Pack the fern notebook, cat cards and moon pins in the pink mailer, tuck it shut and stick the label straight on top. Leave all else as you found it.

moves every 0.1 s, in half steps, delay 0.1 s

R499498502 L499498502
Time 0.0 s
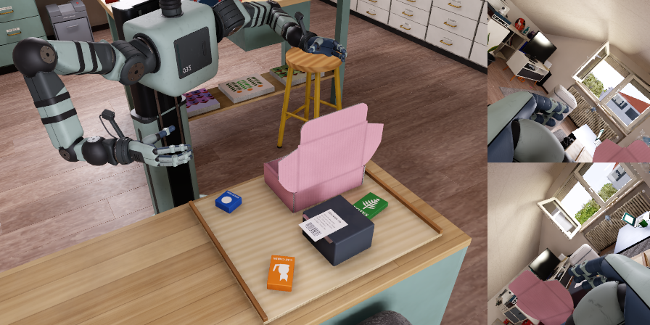C537 R454641467588491547547500412081t513490603i518589604m503590605r489590602e375597490 L554638571485490402401495516081t513510603i518411604m503411605r489410602e517647689

R499500502 L499500502
Re497502495 Le500490500
Re495500491 Le500480500
Re493498489 Le498474499
Re492500491 Le501476498
Re493500492 Le501478498
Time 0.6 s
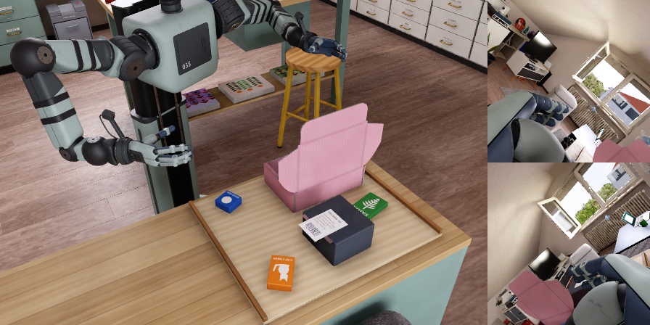C537 R454641467588491547547500412081t513490603i518589604m503590605r489590602e374597489 L554638571485490402401495516081t513510603i518411604m503411605r489410602e517644689

R498498503
hold
hold
hold
hold
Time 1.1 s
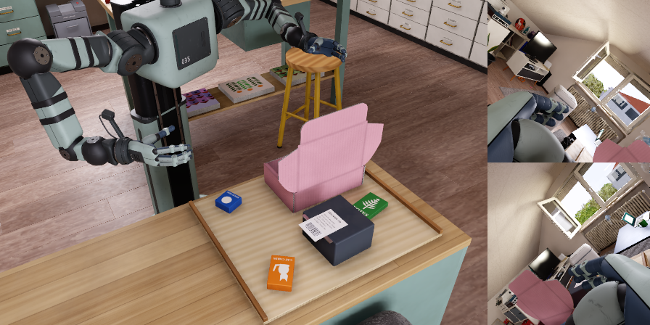C537 R454641468588491547547500412081t513490603i518589604m503590605r489590602e373597488 L554638571485490402401495516081t513510603i518411604m503411605r489410602e517641688

Le503490502
R499500502 Le513472500
Le518460499
Le518464496
Le517468495
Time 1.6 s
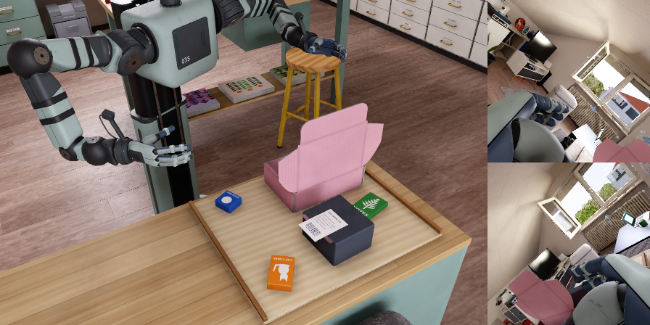C537 R454641467588491547547500412081t513490603i518589604m503590605r489590602e373597488 L554638571485490402401495516081t513510603i518411604m503411605r489410602e519636688

R499498502 Le517468495
Le515472494
Le512480494
L499496502e511480496
Le509486495
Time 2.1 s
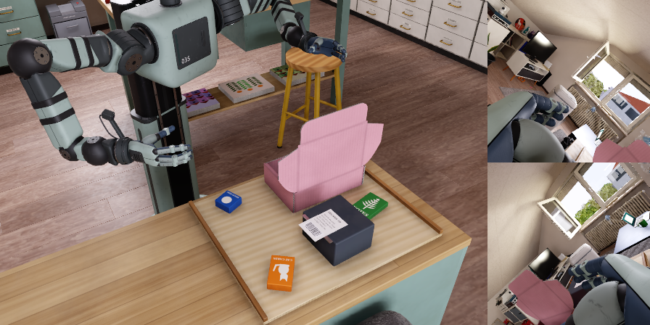C537 R454641467588491547547500412081t513490603i518589604m503590605r489590602e373597488 L554638571485490402401495516081t513510603i518411604m503411605r489410602e523629687

hold
Le508490496
L499500504498504496500t500498501i500502501m500502500r500503500
L501508508500512484500t500496501i500505501m500505500r500505500
L503510512498518473500t500496501r500505500
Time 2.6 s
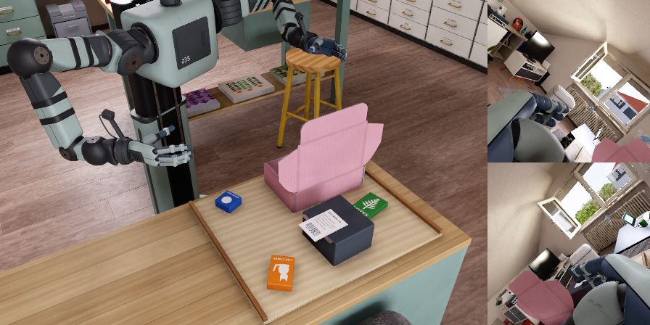C537 R454641467588491547547500412081t513490603i518589604m503590605r489590602e373597488 L554638571483490402402497518081t513509604i518412605m503411605r489412602e525626686

L506514515496520469500t500497501i500502500m500501500r500503500
L506514515496522469500t500491501i500503501m500501500
L506512515498522470500t500499500i500501500m500501500
L504512514498522470500m500502500
L503512512496522469500
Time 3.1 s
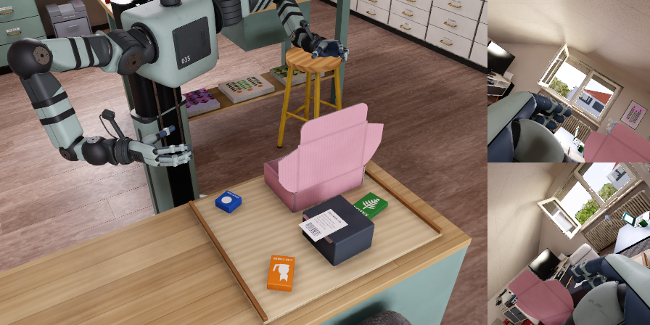C537 R454641467588491547547500412081t513490603i518589604m503590605r489590602e373597488 L555642574462496408410524536073t513502605i518418606m503415605r490416602e526626685

L504514514496522469500i500499500
L504512514498522470500
L504512514498522470500
L503510512496522469500
L503512512496522469500
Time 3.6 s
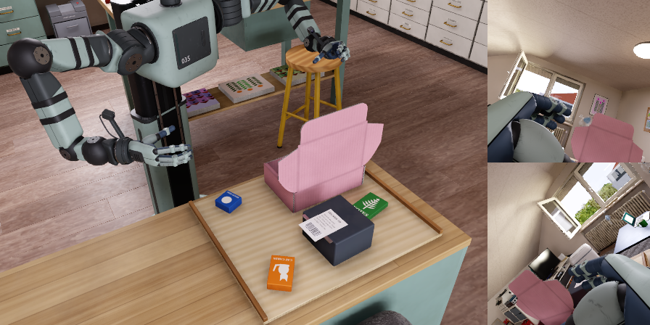C537 R454641467588491547547500412081t513490603i518589604m503590605r489590602e373597488 L556646578444507417430549551076t513505604i518416606m503416605r490416602e532626680

L504510511495522471500e526508467
L504510511497522472500
L503512512498522470500
L503510512496522469500
L501510511496522469500
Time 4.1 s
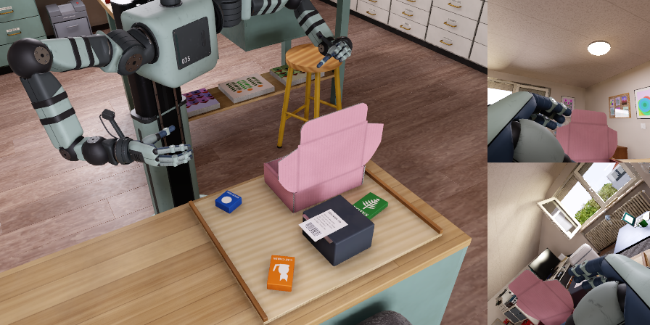C537 R454641467588491547547500412081t513490603i518589604m503590605r489590602e373597488 L557650581432522430458567561076t513505604i518416606m503416605r490416602e538627671

L501510511496520469500
L500510513498520470500e512526469
L500510513498522470500e505536474
L503510512496522469500e504540475
L501510511497518475500e503532480
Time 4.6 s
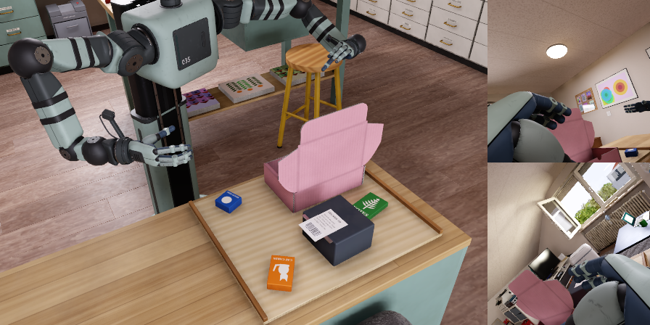C537 R454641467588491547547500412081t513490603i518589604m503590605r489590602e373597488 L558654585428540443491576564076t513505604i518416606m503416605r490416602e543633663

L499506507498510486500
hold
hold
hold
hold
L497498500
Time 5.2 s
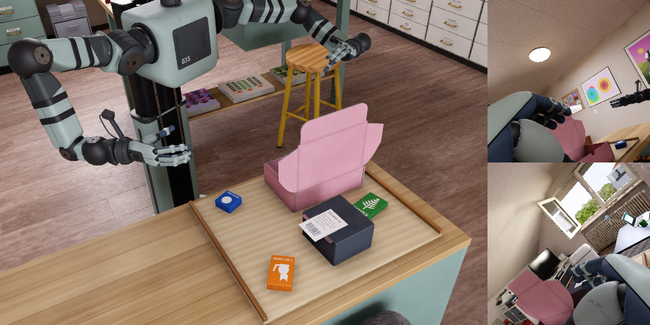C537 R454641468588491547547500412081t513490603i518589604m503590605r489590602e373597488 L559655586429545447502578563076t513505604i518416606m503416605r490416602e543637660

L496496502
hold
hold
hold
B500501499
B502505493
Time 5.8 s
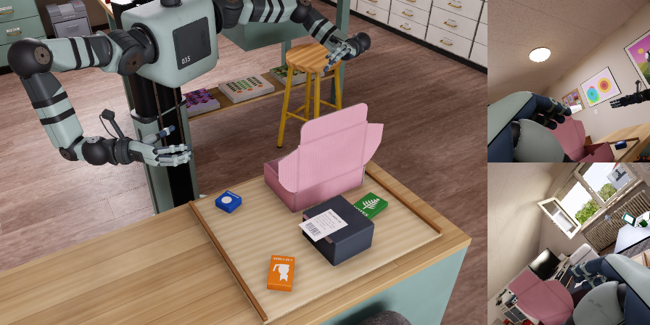C537 R454641467588491547547500412081t513490603i518589604m503590605r489590602e373597488 L558655586429545447502577563076t513505604i518416606m503416605r490416602e543637661

B505511484
B509519473
B512526463
B515533453
B518538445
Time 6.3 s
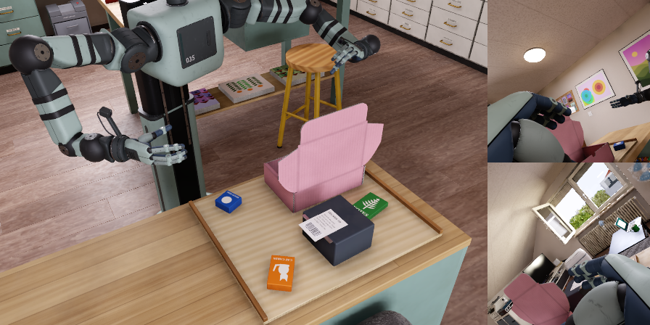C537 R451641469591491540540500409081t513490603i518589604m503590605r489590602e373597496 L564655580425546452507577563076t513505604i518416606m503416605r490416602e555637655

B521543437
B523546431
B525550426
B527553423
B528554420
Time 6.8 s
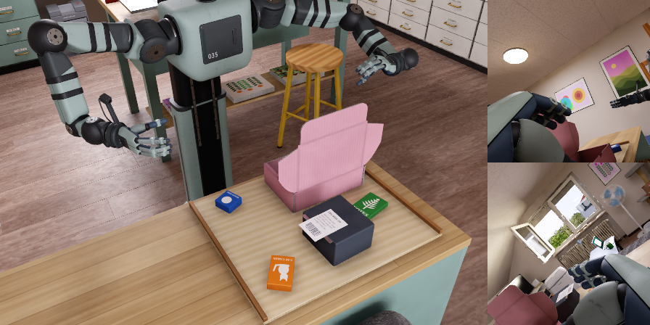C537 R444641476598491517518500402081t513490603i518589604m503590605r489590602e374597521 L580655557416545471522577559076t513505604i518416606m503416605r490416602e589637632

B528554419
B527554420
L496498501 B526553422
B525550426
B524547431
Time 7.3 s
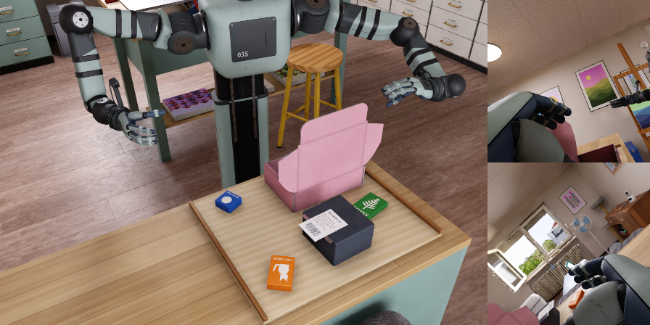C537 R438641487599491488488500401081t513490603i518589604m503590605r489590602e384597551 L592655524411545498538578550076t513505604i518416606m503416605r490416602e622637593

B522543437
B519539443
B515533452
B512526462
B509520471
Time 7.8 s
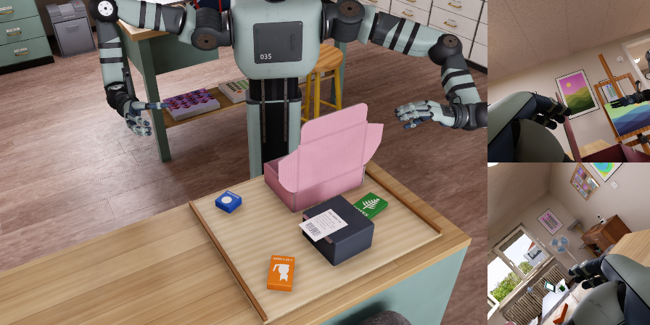C537 R436641496594491466466500406081t513490603i518589604m503590605r489590602e397597570 L594655497413545518548578541076t513505604i518416606m503416605r490416602e639637558

B506513481
B502506492
hold
hold
hold
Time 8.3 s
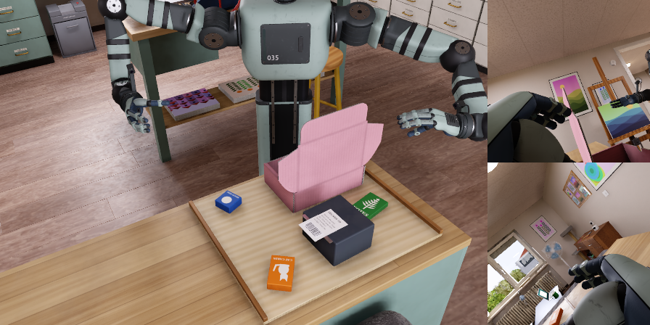C537 R435641499591491460460500408081t513490603i518589604m503590605r489590602e401597575 L593655490414545523551578537076t513505604i518416606m503416605r490416602e642637549

hold
hold
hold
hold
hold
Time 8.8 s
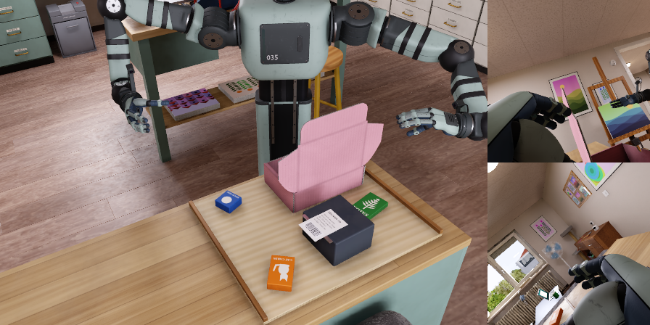C537 R435641499591491460460500408081t513490603i518589604m503590605r489590602e401597575 L593655490414545523551577538076t513505604i518416606m503416605r490416602e642637549

hold
Le505496513
Le511492520
Le511492522
Le509494519
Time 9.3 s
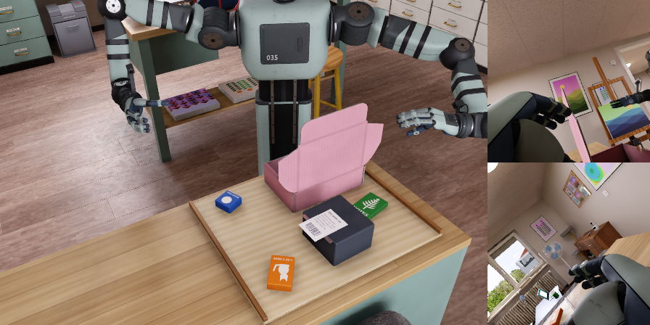C537 R435641499591491460460500408081t513490603i518589604m503590605r489590602e401597575 L593655490414545523551578537076t513505604i518416606m503416605r490416602e643636551

Le506496517
hold
Le507498513
hold
R502502501500500502500t500501500i500499500m500499500r500499500 L500500500e502502510
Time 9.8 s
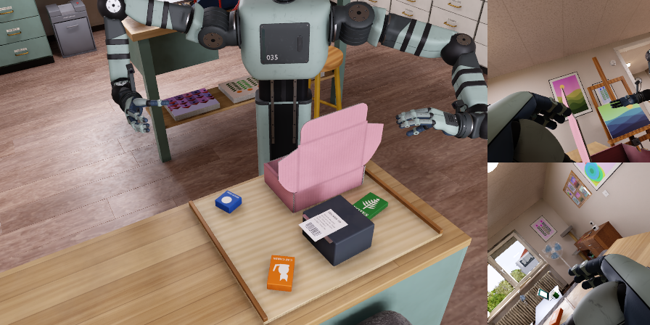C537 R435641499591491460460500408081t513490603i518589604m503590605r489590602e401597575 L593655490414545523551578537076t513505604i518416606m503416605r490416602e645635555

R518520489503498512500t500504501i500496501m500495500r500495500 L483510481490506494500e492500477
R535542475508496523500t500504501i500495501 L462524462483516488500e476494436
R541550465511494530500t500506501i500494501m500495500r500495500 L450528448476520485500
R538546468510492535500i500498501m500499500r500496500 L448530447473520484500
R528530481510492535500t500513502i500494501m500498500 L454526455473522482500
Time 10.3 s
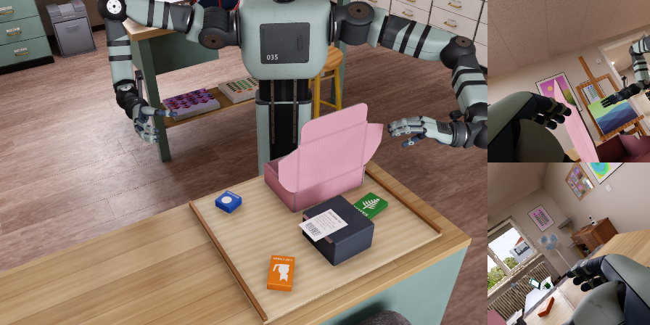C537 R441649494593506463463499407078t513494604i518584605m503585605r490585602e402597571 L586659484419553525559577524076t513505604i518416606m503416605r490416602e641634546

R517514492510494535500t500501500i500499500m500498500r500499500 L463518466473522482500
R510502498510494535500t500506501i500498500 L471512474473520482500
R504496501510494535500t500495499i500504499 L477510481473520482500
R502492501512494534500t500498500i500502500 L482506484475522483500
R502492501512494534500t500506500i500497500m500497500 L482506486475522483500
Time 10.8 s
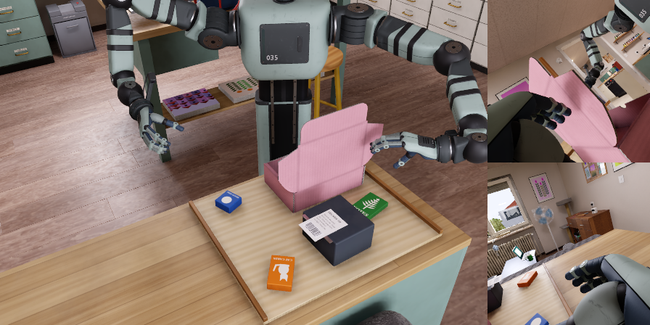C537 R446654491588538471469498405068t513501605i518581606m503582605r490582602e410584564 L577665474434571524572569492076t513505604i518416606m503416605r490416602e629628528

R502494501510494533500t500516501i500491501m500495500 L483506488473522484500
R502494501510492533500 L483504490473522484500
R502494501510492535500t500491499i500503499m500502500 L483504490473522484500
R504494501510494535500 L485504489473520482500
R502496501508496523500i500506499 L485506489473520482500
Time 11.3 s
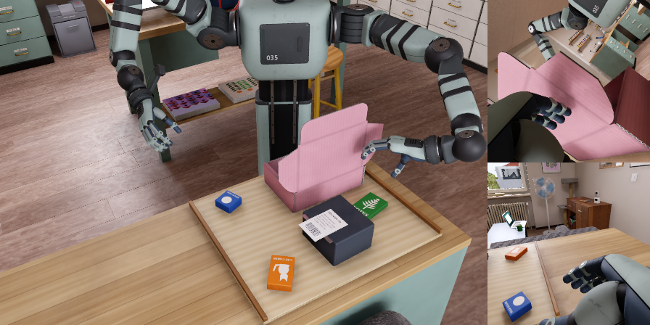C537 R446654491572566481475499403054t513511606i518575606m503578605r490582602e425569560 L573668469451585517576552462076t513505604i518416606m503416605r490416602e619622520

L483506490473522484500e462470478
R499498502500500502500 L481504490475522483500
L481504490475522483500
L483506490473522484500
L486506491473522484500
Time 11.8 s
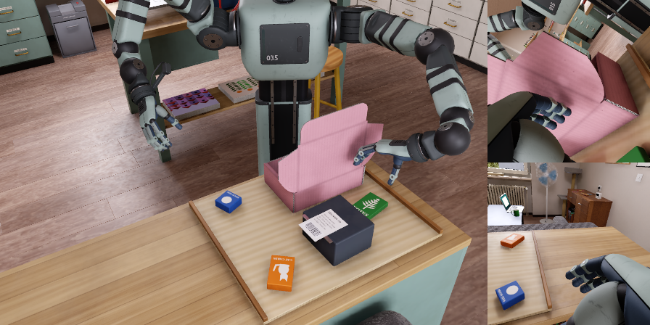C537 R446654491565574485477500403072t513497605i518581605m503582605r490582602e432565559 L570670465467594504573528437076t513505604i518416606m503416605r490416602e610613514

L486506491473522484500
L484506492473520484500
L488504495483514488500
L496500499492506494500
hold
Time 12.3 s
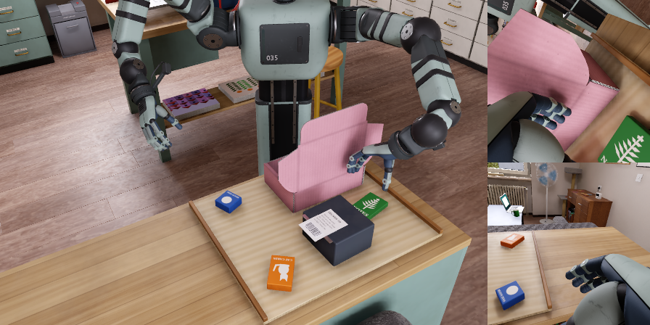C537 R446654491565574485477500403072t513497605i518581605m503582605r490582602e431565559 L566672462479597487562503421076t513505604i518416606m503416605r490416602e599605512

hold
hold
hold
hold
R501498504 L499500506
hold
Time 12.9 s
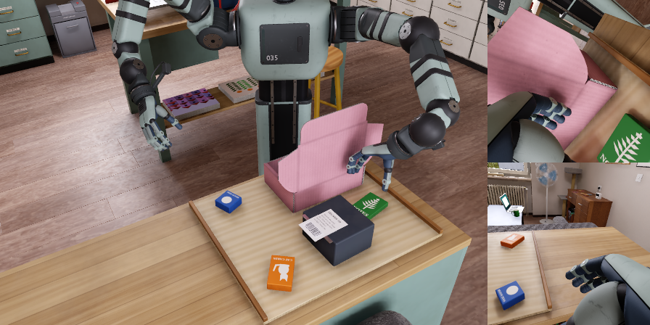C537 R446654491565574485477500403072t513497605i518581605m503582605r490582602e431565559 L566672462480597486561502421076t513505604i518416606m503416605r490416602e599605512

hold
L503528497
L508556492500498500500
L508562492
R502498501 L506554492
